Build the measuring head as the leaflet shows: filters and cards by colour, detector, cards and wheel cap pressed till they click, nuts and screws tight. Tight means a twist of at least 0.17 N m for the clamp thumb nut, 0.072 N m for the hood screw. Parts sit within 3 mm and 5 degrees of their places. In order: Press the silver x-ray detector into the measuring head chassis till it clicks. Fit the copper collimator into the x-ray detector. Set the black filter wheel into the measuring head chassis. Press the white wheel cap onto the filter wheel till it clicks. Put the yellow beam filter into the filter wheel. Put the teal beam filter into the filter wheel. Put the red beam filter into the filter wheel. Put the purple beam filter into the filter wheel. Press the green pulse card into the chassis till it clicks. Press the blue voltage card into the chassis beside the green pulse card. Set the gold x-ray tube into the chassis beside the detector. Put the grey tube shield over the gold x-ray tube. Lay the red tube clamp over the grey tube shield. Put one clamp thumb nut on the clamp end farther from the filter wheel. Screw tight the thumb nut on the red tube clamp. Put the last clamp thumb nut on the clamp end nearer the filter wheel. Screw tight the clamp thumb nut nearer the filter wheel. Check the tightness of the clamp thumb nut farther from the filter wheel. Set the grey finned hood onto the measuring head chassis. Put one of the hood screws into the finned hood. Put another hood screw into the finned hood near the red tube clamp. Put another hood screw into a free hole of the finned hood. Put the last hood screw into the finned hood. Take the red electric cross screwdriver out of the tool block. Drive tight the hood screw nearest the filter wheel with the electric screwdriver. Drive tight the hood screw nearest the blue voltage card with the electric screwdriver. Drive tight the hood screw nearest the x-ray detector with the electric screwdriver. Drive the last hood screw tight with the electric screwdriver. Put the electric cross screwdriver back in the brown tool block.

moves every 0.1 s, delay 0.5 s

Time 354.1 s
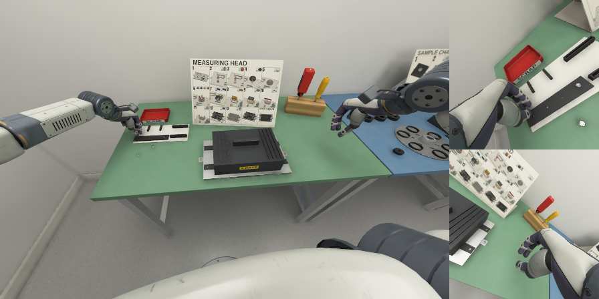C549 R592582344499600500497500600014t515533625i524561625m507562625r490540566l479539559e638566258 L397620384500599490504490401000t515459624i523448626m506448625r490460563l479460557e383552285 E487549

hold
L500500500
Lt500503501i501494502m499503497
Lt499518503i501477504m498510486
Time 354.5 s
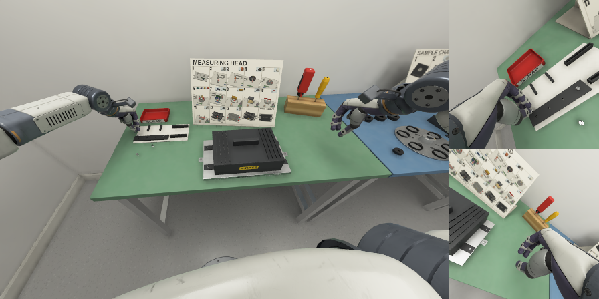C549 R592582344499600500497500600014t515533625i524561625m507562625r490540566l479539559e638566258 L397617384500600490504490401000t515459624i523448626m507449625r490460563l479460557e382551285 E487549

Lt499533503i497461502m499513468r500500501
Lt500542499i493458497m499505459r500500502l500500501
Lt501532497i492470495m502498469l500501502
Lt501522495i494484495m502495483r500500502l500501503
Lt500510497m501497494r500500502l500500501
Li499498499m500498497l501500501
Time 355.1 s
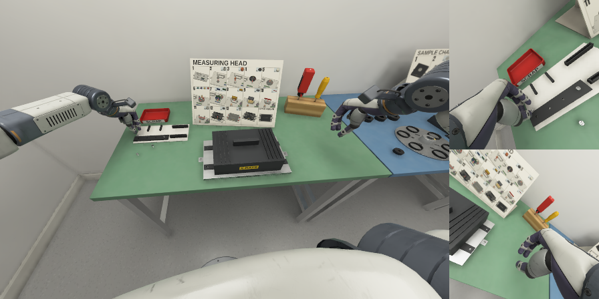C549 R592582344499600500497500600014t515533625i524561625m507562625r490540566l479539559e638566258 L397617384500599490504490401019t514477627i524425630m504460608r490460563l479460557e382551285 E487549

hold
L500500500500499500500t500486501i500516501
L499500499501497498500t501483499i500518497
L499499498503494497500t500485496i500516494
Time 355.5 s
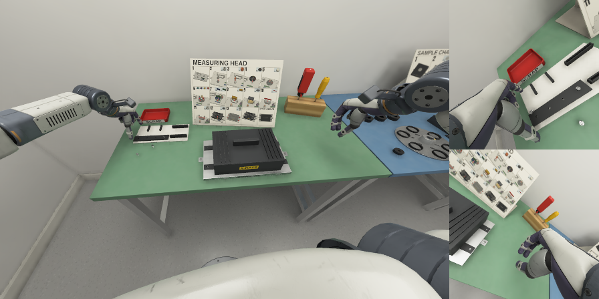C549 R592582344499600500497500600014t515533625i524561625m507562625r490540566l479539559e638566258 L397617384500599490504490401069t515511623i515395624m506457575r490460565l478461559e382551285 E487549

L497499497505490495500t500488489i501513484
L497500496506488494500t501489485i501511487
L497500495506486493500t501489487i501510491
L497500495506485492500t501488493i501509498
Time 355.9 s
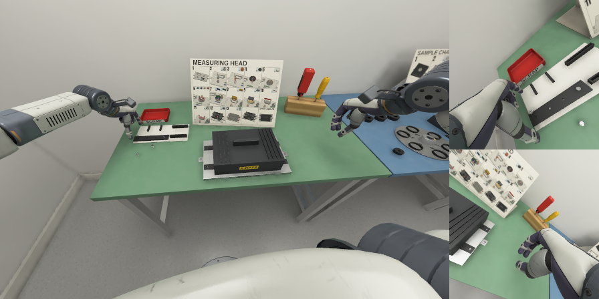C549 R592582344499600500497500600014t515533625i524561625m507562625r490540566l479539559e638566258 L397617384502600491506490401052t515500624i515409624m506456574r490460566l479461560e382551284 E487549

L497499495507484492500t500491498i501512500
L497500495507484492500t501490500i500505500
L497500496507485492500t501493500i501506500e492499488
L497500495507485492500
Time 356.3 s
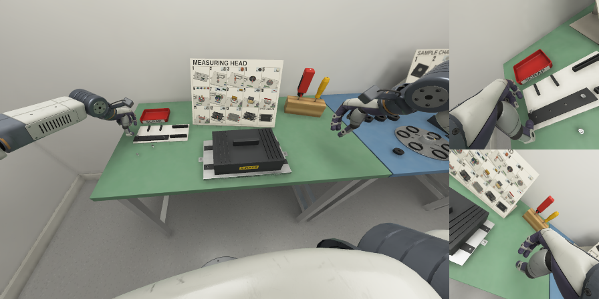C549 R592582344499600500497500600014t515533625i524561625m507562625r490540566l479539559e638566258 L397616382512599501525498403026t516482607i517426608m506456574r490460566l479461560e378551280 E487549

L498499495507484492500t500502499i501502499
L498501495506484492500i500503499m500500498r500500498l500500498
L498501496506484492500t500498500i500501500m500500501r499500500l499500500
L497500495507484492500m500500501l500500501
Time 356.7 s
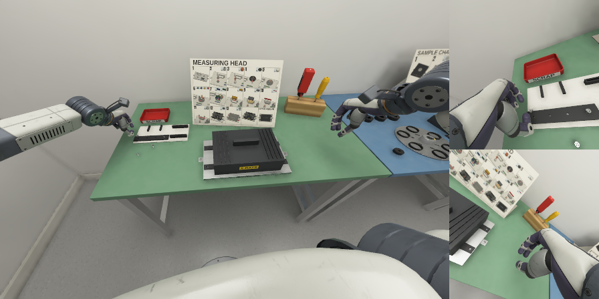C549 R592582344499600500497500600014t515533625i524561625m507562625r490540566l479539559e638566258 L395616381521597514545503411012t517472607i517434608m506456574r490460566l479461560e374551274 E487549

L498501495507484493500t500496500r500500501l500500501
L498501495507484493500t500500499i500502499m500500499r500500499l501500499
L499503496507485492500t500500499i499500500m500499500r501500500l501500500e498508496
L498504497507485492500t500499500m500500501e499506498
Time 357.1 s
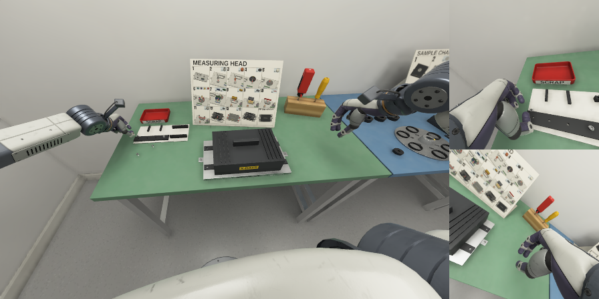C549 R592583344499600500497500600014t515533625i524561625m507562625r490540566l479539559e638566258 L395616379527592529565505424010t517473606i518438608m506456573r490460565l479461559e371554270 E487549

L499505497506486493500i500499500m500500501r500500501e500509499
L500507499504489494500e501509501
L501511502503493496500
L502512503
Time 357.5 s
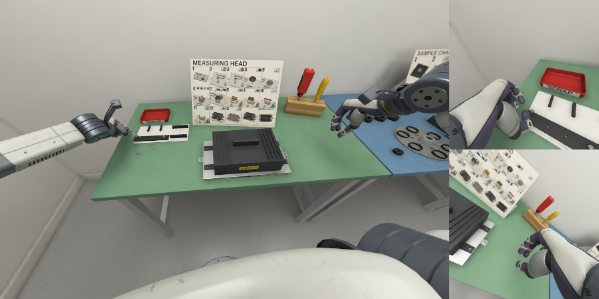C549 R592583344499600500497500600014t515533625i524561625m507562625r490540566l479539559e638566258 L394617378528585545581504442007t517470606i518438608m506456574r490460566l479461559e370558267 E487549

hold
L501501501500500500500
L500500500
hold
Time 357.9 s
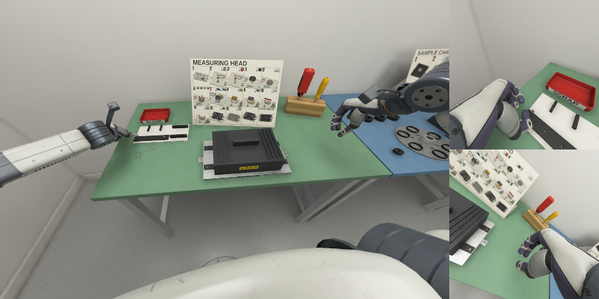C549 R592582344499600500497500600014t515533625i524561625m507562625r490540566l479539559e638566258 L394620378527579555590500456006t517468606i518437608m506456575r490460566l479461560e370561267 E487549

hold
hold
hold
L501505504
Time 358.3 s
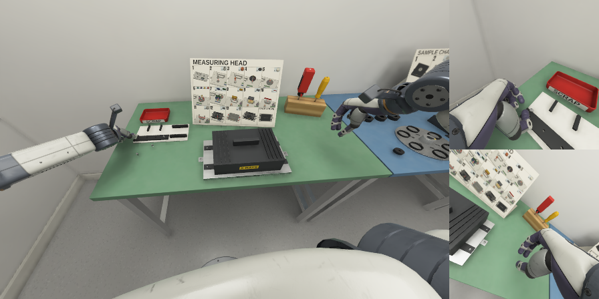C549 R592582344499600500497500600014t515533625i524561625m507562625r490540566l479539559e638566258 L394621378527579555590500456006t517468606i518437608m506456575r490460566l479461560e371562268 E487549

L503510507
L504512508500499500500
L503510507
L502508506
L502506504
L501503502
hold
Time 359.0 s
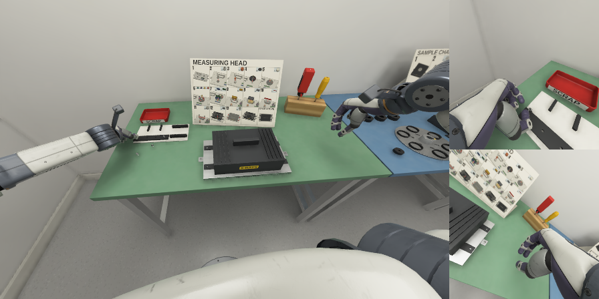C549 R592582344499600500497500600014t515533625i524561625m507562625r490540566l479539559e638566258 L395624380527579555590500456006t517468606i518437608m506456575r490460566l479461560e372564271 E487549

hold
Lt500495500i500505500
L500500500
Li500505500
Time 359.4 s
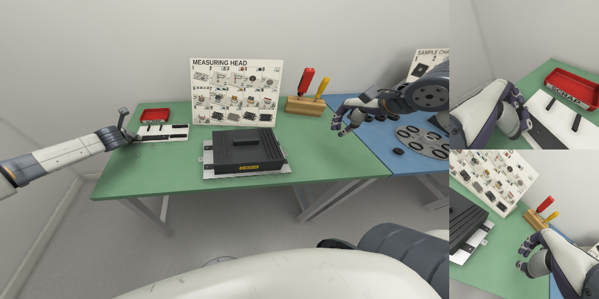C549 R592582344499600500497500600014t515533625i524561625m507562625r490540566l479539559e638566258 L396627383526579556590500457006t517468606i518437608m506456575r490460566l479461560e374566273 E487549

Li500505500
Li500505500
Lt500499500i501505500
Lt500501499i500501499r500500499
Lm500500498r500500498l500500498
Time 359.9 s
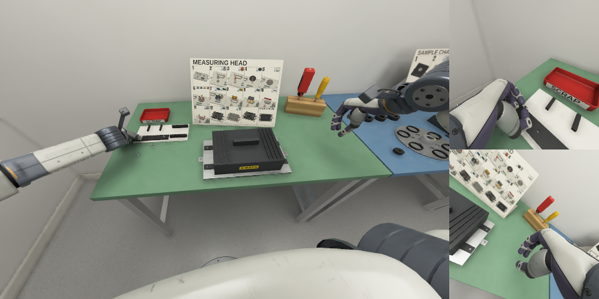C549 R592582344499600500497500600014t515533625i524561625m507562625r490540566l479539559e638566258 L396627383526579556590500457000t517464606i518441608m506456575r490460566l479461560e374566273 E487549

L500499500t500498499i500502499m500500497r500500497
L500495500m500500497l500500498
L500490500m500500498r500499498
L500486500i501503499l500499499
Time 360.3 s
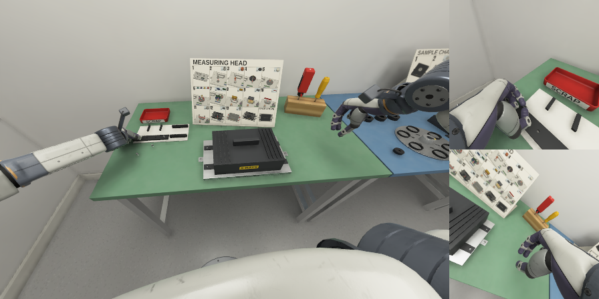C549 R592582344499600500497500600014t515533625i524561625m507562625r490540566l479539559e638566258 L396627383526579556590500457000t517464607i519445609m506457574r490460566l479461560e374566273 E487549

L500484500m500500499e498490499
L500489500
hold
hold
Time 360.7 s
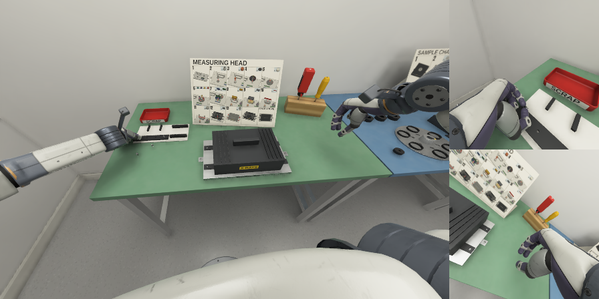C549 R592582344499600500497500600014t515533625i524561625m507562625r490540566l479539559e638566258 L396625383526579556590500457000t517464606i519446608m506456571r490460564l479461558e373565272 E487549

hold
L507499497500503501500
L515498493499506503500
L524496488497510505500
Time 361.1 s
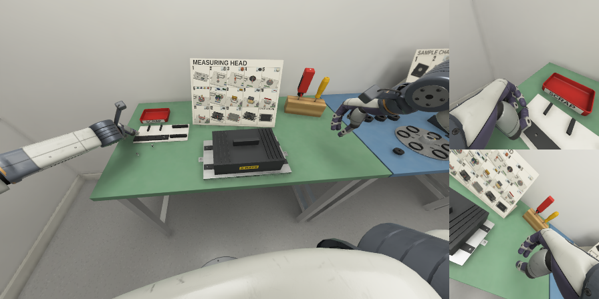C549 R592582344499600500497500600014t515533625i524561625m507562625r490540566l479539559e638566258 L396620383526579556590500457000t517465607i519446609m506456570r490459563l479460557e373562272 E487549

L530495484496512506500
L536494482496514507500e499489500
L540493481496516508500
L542493480495517509500
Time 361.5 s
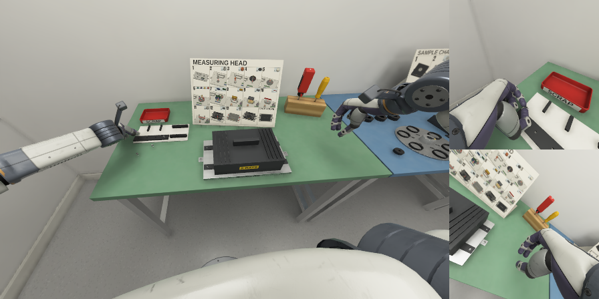C549 R592582344499600500497500600014t515533625i524561625m507562625r490540566l479539559e638566258 L399620381527580554588502453000t517465607i519446609m506456570r490459563l479460557e373562271 E487549

L541494480495517509500
L541494480495516508500
L541494480495516508500e506488510
L541493480495517508500e508485511
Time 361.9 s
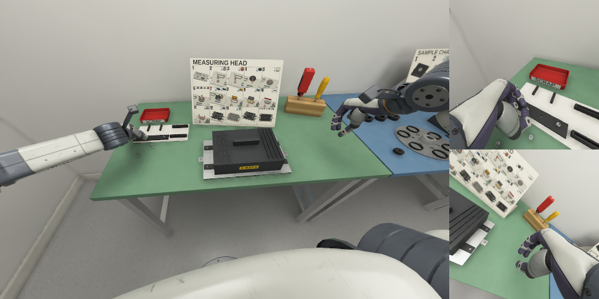C549 R592582344499600500497500600014t515533625i524561625m507562625r490540566l479539559e638566258 L416617372528586542574508434000t517465607i519446609m506456570r490459563l479460557e372558271 E487549

L542493479495517509500e511486514
Re500503501 L542494479495517509500e513488516
L542494480495517508500e515487517
L541493480495516508500
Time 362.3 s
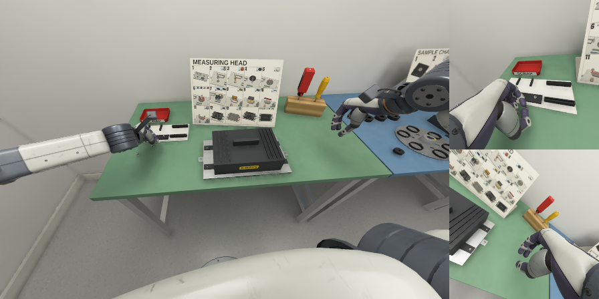C549 R592583344499600500497500600014t515533625i524561625m507562625r490540566l479539559e638567258 L434615363525592529555511417000t517465607i519446609m506456570r490459563l479460557e374555274 E487549

L542495479495516508500
L542493480495516508500
L542495480495516508500e525484521
L541496480495516509500
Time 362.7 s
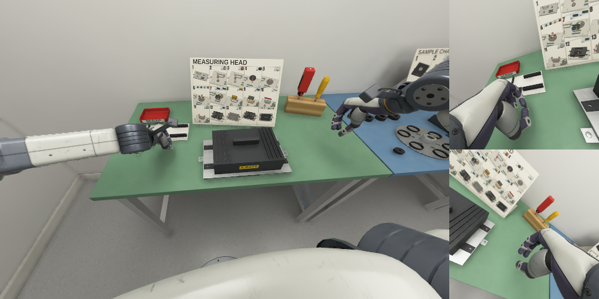C549 R592582344499600500497500600014t515533625i524561625m507562625r490540566l479539559e638566258 L452612354518597516531510405000t517465607i519446609m506456570r490459563l479460557e379548281 E487549

L540500480495516508500
L533511484496513506500
L523523489497509505500
L512527494499505502500e512512510
